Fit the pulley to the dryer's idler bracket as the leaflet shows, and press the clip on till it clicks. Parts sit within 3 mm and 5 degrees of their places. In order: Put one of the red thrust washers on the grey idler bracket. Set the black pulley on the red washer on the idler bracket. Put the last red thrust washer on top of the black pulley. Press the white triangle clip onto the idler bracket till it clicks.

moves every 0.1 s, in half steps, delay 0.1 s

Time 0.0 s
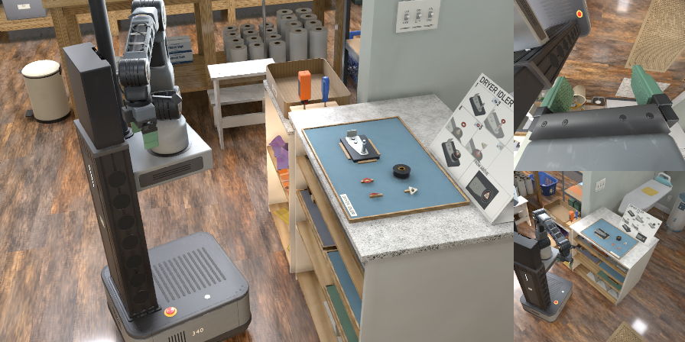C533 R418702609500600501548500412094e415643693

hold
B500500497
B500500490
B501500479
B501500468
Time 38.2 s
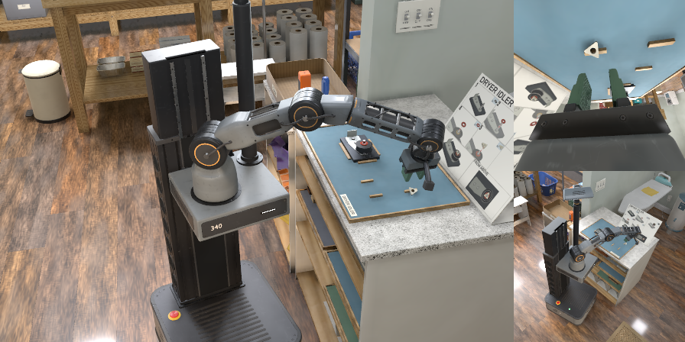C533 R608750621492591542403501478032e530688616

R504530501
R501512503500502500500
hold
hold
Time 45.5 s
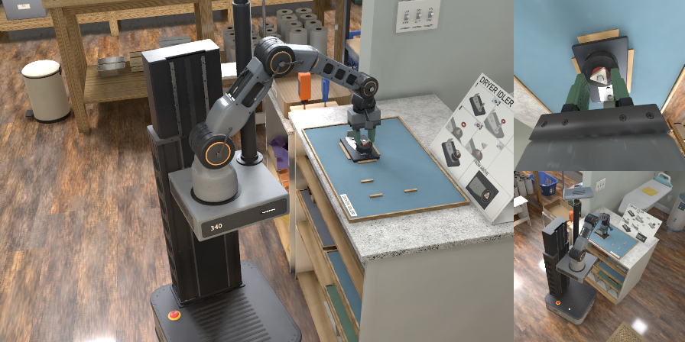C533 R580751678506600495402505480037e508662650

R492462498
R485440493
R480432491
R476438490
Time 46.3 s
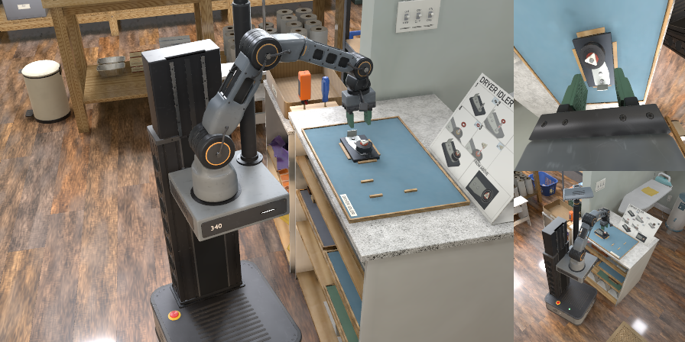C533 R575733676506600495402505480046e498654646

hold
hold
hold
hold
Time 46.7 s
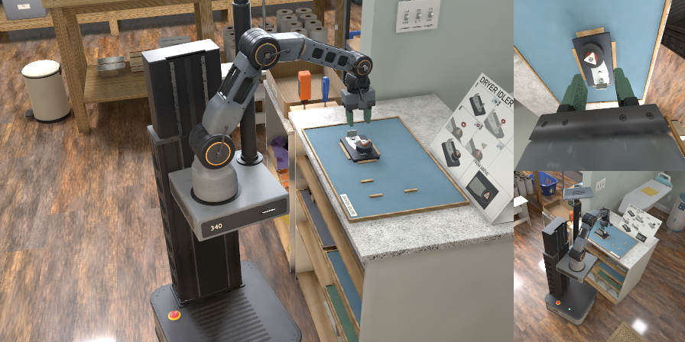C533 R575732676506600495402505480046e498654646

hold
hold
hold
hold
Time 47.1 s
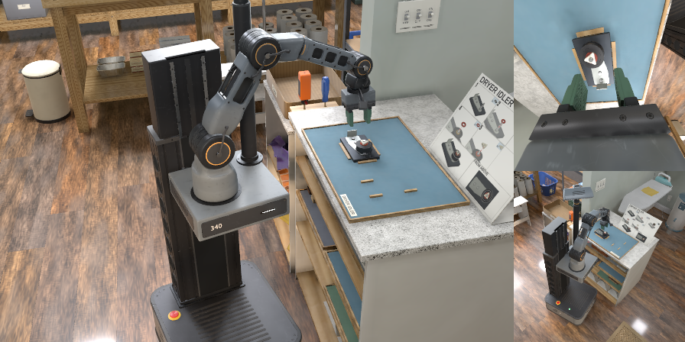C533 R575732676506600495402505480046e498654646

hold
hold
hold
hold
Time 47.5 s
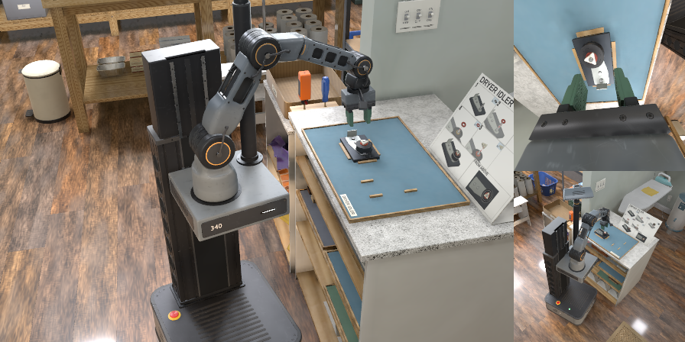C533 R575732676506600495402505480046e498654646

done
